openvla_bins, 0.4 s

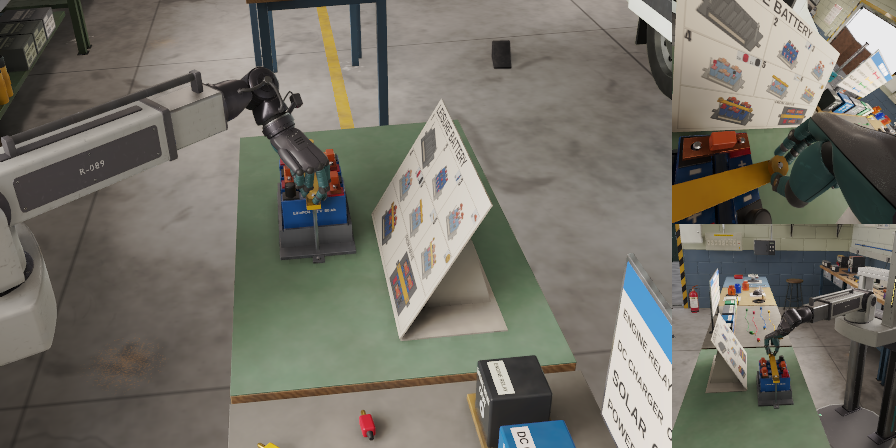R -44 -60 1608, 6 84 54, 75 32 -58, 19, tips 12 30 121, 24 64 122, 5 63 122, -8 28 64, -17 31 56. Base. Camera 949, -5 -84 -54

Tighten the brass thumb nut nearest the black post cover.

129 128 128 129 139 136 10 128 128 128 128 128 128 128 128 128 128 128 128 128 128 128 128 128 128
